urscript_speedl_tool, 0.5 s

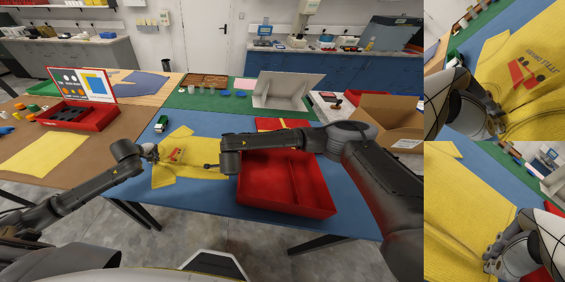R 63 609 395, 0 100 1, 14 -1 99, 0, tips 17 39 135, 26 52 135, 8 56 136, -11 51 132. L -297 610 448, 0 100 0, -14 0 -99, 0, tips 16 -38 135, 26 -54 136, 4 -54 136, -11 -51 131. Base. Head 9 46. Camera 627, 0 72 70, 100 0 0

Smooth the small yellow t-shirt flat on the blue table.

speedl(in_tool([0.000, 0.008, -0.018, 0.00, 0.00, 0.00]), a=5) # right
rq_move(255) # right
set_thumb([0.000, 0.000, 0.000]) # right
set_index([0.000, 0.000, 0.000]) # right
set_middle([0.000, 0.000, 0.000]) # right
set_ring([0.000, 0.000, 0.000]) # right
speedl(in_tool([-0.001, -0.007, -0.018, 0.00, 0.00, 0.00]), a=5) # left
rq_move(255) # left
set_thumb([0.000, 0.000, 0.000]) # left
set_index([0.000, 0.000, 0.000]) # left
set_middle([0.000, 0.000, 0.000]) # left
set_ring([0.000, 0.000, 0.000]) # left
set_base([0.000, 0.000, 0.000])
set_head([0.00, 0.00])
